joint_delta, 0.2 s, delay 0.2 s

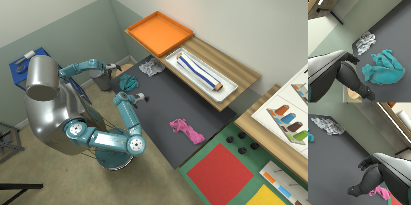R joints 81 53 -75 135 47 -91 77, 444 -182 202, 0 0 -100, 100 0 0, 69, tips 15 5 125, 21 88 126, 4 88 126. L joints 38 49 -36 134 29 -99 60, 447 244 153, 0 0 -100, -99 -17 0, 96, tips 15 12 123, 21 -106 124, 4 -107 125. Torso joints 296. Base. Camera 307 -707 1073, 21 47 -86, 79 -60 -13

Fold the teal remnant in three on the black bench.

R500500500500500500500501t500500500m500501499 L486536520489543568443478t500483501i500518502m500512500 B500500500
